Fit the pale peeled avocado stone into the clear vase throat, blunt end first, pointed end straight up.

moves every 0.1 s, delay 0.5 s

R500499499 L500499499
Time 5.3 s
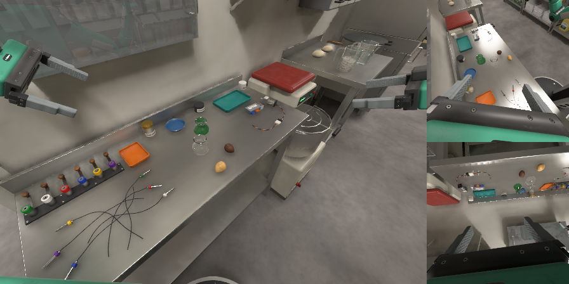C545 R595559353439548563431505428110e638611269 L423553344571565527517521404110e340562260

hold
R497499499500499501500
R493498498500497502500e499500501
R488496498500495503500e500498502
R484495497501494504500e500498503
R479494497500493506500e500498504
R475492496500491507500e500497505
R471490494500489509500e499496505
R468489492499487511500e499497505
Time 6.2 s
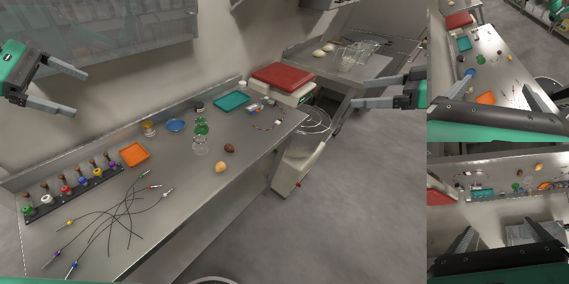C545 R594559353437547561432504427110e637611270 L423553344571565527517521404110e340562260

R466487490498487512500e499496507
R465485489497486513500e499495508
R464483487495485515500e499495508
R465481486494485517500e499495507
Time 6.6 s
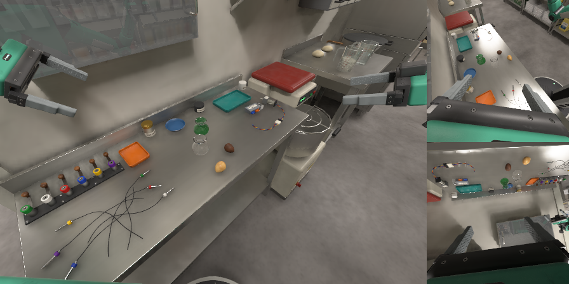C545 R583556352425540553442498419110e638610271 L423553344571565527517521404110e340562260

R467479485492485518500e498495508
R469477486490485519500e498494509
R471476488487485520500e499493509
R474475490484486521500e499493509
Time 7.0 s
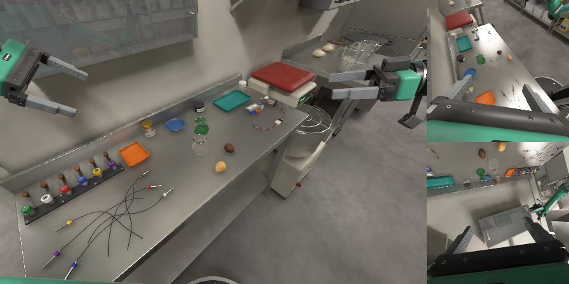C545 R568550348410527534461486409110e638608273 L423553344571565527517521404110e340562260

R478474494482487522500e499492509
R482474500479488522500e498493509
R485476507476490521500e498492509
R487480514473491520500e499492509
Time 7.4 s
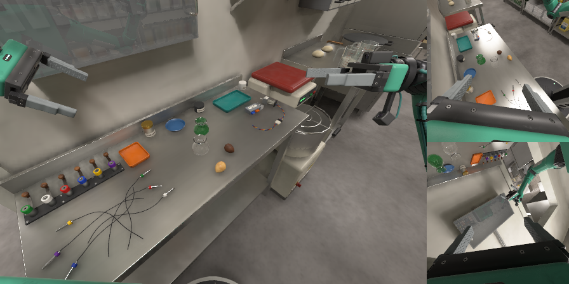C545 R554542343401504511488466407110e637605277 L423553344571565527517521404110e340562260

R489485521470492519500e499491509
R490492529467494517500e499491508
R490501536465496515500e499490508
R488511543462497513500e499490509
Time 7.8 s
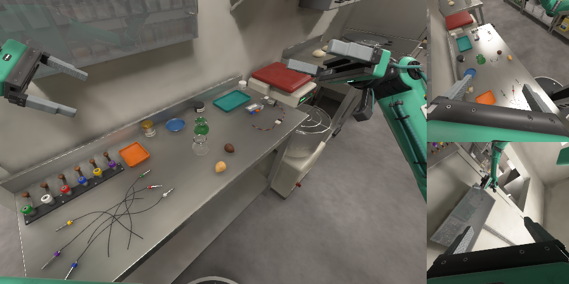C545 R544531342404473496520442421110e637601280 L423553344571565527517521404110e340562260

R484523549459498511500e497489511
R478538553456498508500e494489514
R470555555453499504500e491488518
R463572552451499500500e488487521
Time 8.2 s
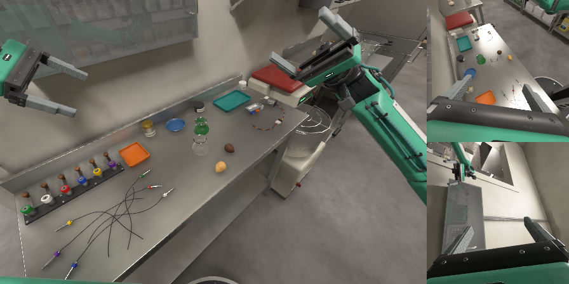C545 R539526353415448505545422457110e637597284 L423553344571565527517521404110e340562260

R456584542450499495500e485485524
R443588525453498488500e478481530
R423580501462496480500e466476540 L501499498
R411563479473493473500e456469546
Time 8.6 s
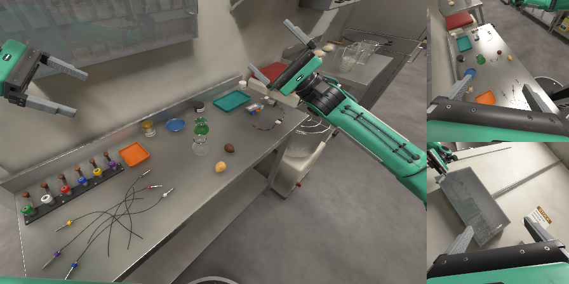C545 R533535372422446531558418503110e636592289 L423553344571565527517521404110e340562260

R413550461483489469500e452464544
R427544454489488467500e448459540
R443544450492489465500e448456534
R461543450495490464500e447454528
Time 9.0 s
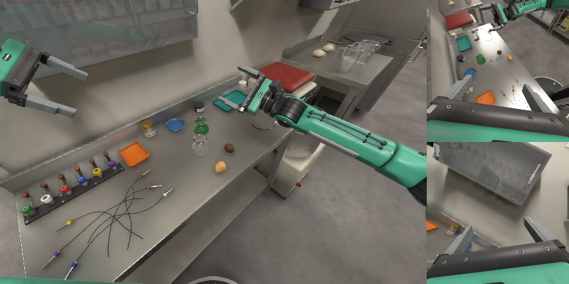C545 R509574390418491557550440563110e629586299 L423553344571565527517521404110e340562260

R476543452497490463500e448455523
R490540457499491462500e449456516
R503535463501492463500e450458511 Le500501502
R514530469503493464500e452461506
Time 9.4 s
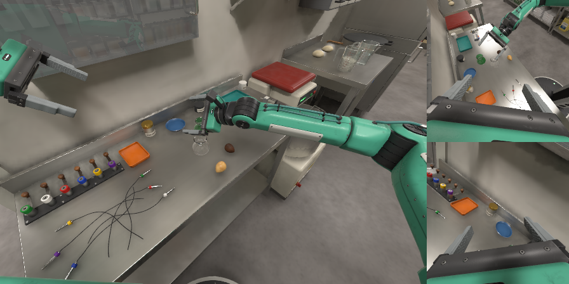C545 R475597375418541541512444582110e610573317 L424553343572565527517521404110e340562259

R523523475504495465500e453462502
R529517481505496466500e456467499
R531510486506497467500e458468496
R532504490506498470500e461472494
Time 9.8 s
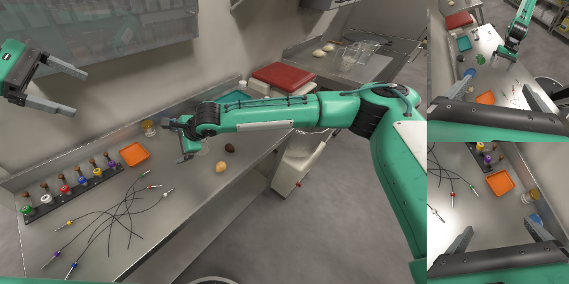C545 R466614356447580529472451582110e588554327 L424553343571565527517521404110e340561260

R532498494506499472500e465475492
R531494496506499475500e468478491
R528492497506500478500e471482491
R525490498506500480500e475485492
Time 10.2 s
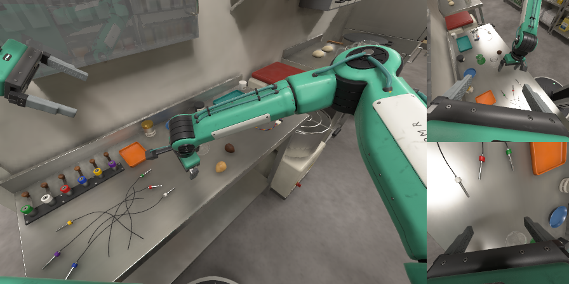C545 R476625347491594532444468577110e570538328 L424553343572565527517521404110e340562260

R521489499505501483500e478488492
R517489500504501486500e482491493
R514490500504501489500e486492494
R511493499503500492500
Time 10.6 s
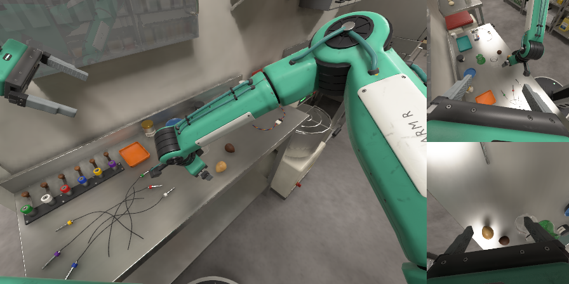C545 R489624345524589540434485574110e555526325 L424553343572565527517521404110e341562260

R506495498502500495500
R503497499
hold
hold
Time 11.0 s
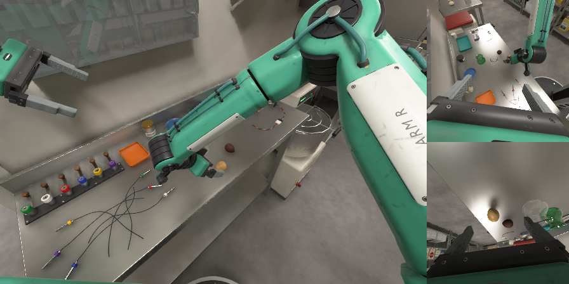C545 R499620345548575546432498573110e546520322 L424553344572565527517521404110e341562260

hold
hold
hold
R501499498
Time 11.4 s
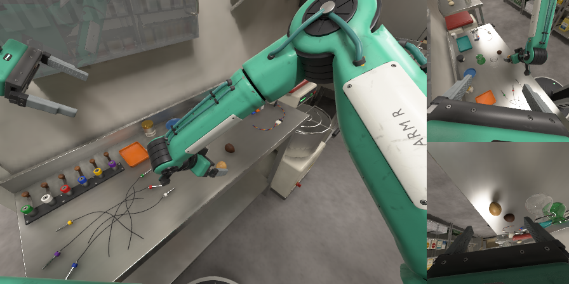C545 R501618345552571548432500574110e543518320 L424553344572565527517521404110e341562260

R502499498
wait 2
R502501499500500500460
R506512501500499500460e508518509
R510524504500497500460e514531515
R512530506500497500473e516538516
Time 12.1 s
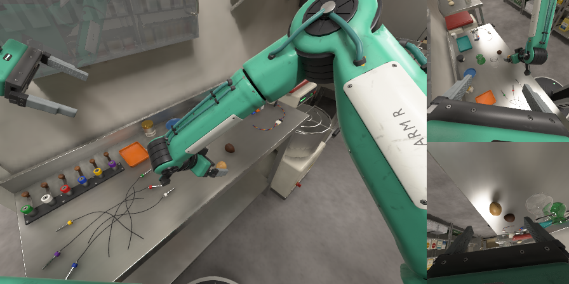C545 R501618344552571548432500574110e543518320 L424553344572565527517521404110e341562260

R511528507e512533512
R508523505e505523507
R505516503e502514504
R503508500
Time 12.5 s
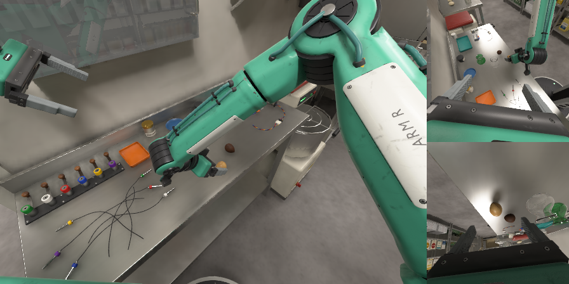C545 R502620345552571548432500573087e545521322 L424553344572564527517521404110e341562260

hold
hold
hold
R501499499500499500470
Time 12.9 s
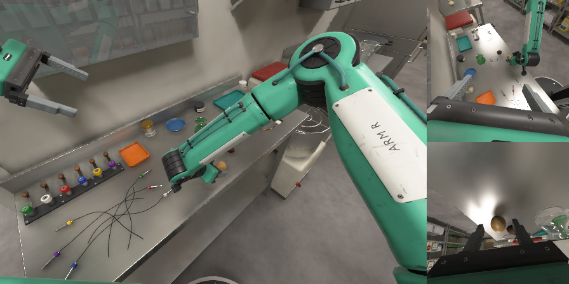C545 R506632348551571549430500571060e550534327 L424553343571565527517521404110e340562260

hold
hold
hold
R500497499
